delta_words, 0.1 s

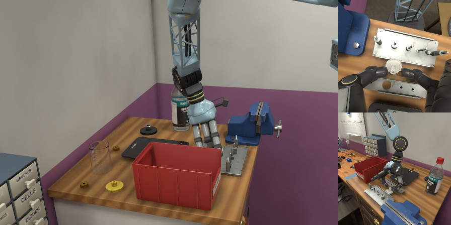R 137 600 1194, 33 94 -11, -18 -5 -98, 31, tips 0 -28 158, 30 125 157, 0 26 160, -30 125 157. Camera 643, -2 36 93, 100 5 0

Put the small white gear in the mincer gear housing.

R right 1 down 17 away 1 tipaway 0 open 1t500500501i500500500m500500500r500501500
